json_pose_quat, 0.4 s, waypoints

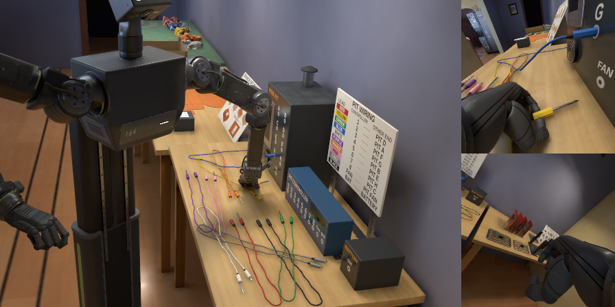R 299 -401 345, 31 14 -94, 85 40 34, 13, tips 14 22 91, 14 58 91, 6 37 62, -9 34 56, -18 33 50. L 10 643 -1, 10 49 -87, 98 -21 0, 3, tips 14 -26 90, 15 -48 92, 5 -36 57, -8 -35 51, -18 -34 46. Base. Camera 1138 -816 994, -60 68 -42, 74 67 5
{"right": {"position": [0.299, -0.401, 0.345], "rotation": [0.094, 0.529, 0.831, 0.146], "gripper": 0.013, "thumb": [0.014, 0.022, 0.091], "index": [0.014, 0.058, 0.091], "middle": [0.006, 0.037, 0.062], "ring": [-0.009, 0.034, 0.056], "little": [-0.018, 0.033, 0.050]}, "left": {"position": [0.010, 0.643, -0.001], "rotation": [0.162, -0.753, -0.606, -0.199], "gripper": 0.003, "thumb": [0.014, -0.026, 0.090], "index": [0.015, -0.048, 0.092], "middle": [0.005, -0.036, 0.057], "ring": [-0.008, -0.035, 0.051], "little": [-0.018, -0.034, 0.046]}, "base": [0.000, 0.000, 0.000]}

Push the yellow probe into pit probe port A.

{"right": {"index": [0.014, 0.057, 0.091], "little": [-0.018, 0.033, 0.049]}, "left": {"position": [0.009, 0.642, 0.039], "rotation": [0.128, -0.768, -0.601, -0.181], "gripper": 0.000, "thumb": [0.016, -0.034, 0.087], "index": [0.017, -0.040, 0.088], "middle": [0.005, -0.037, 0.054], "ring": [-0.008, -0.036, 0.048], "little": [-0.018, -0.035, 0.043]}}
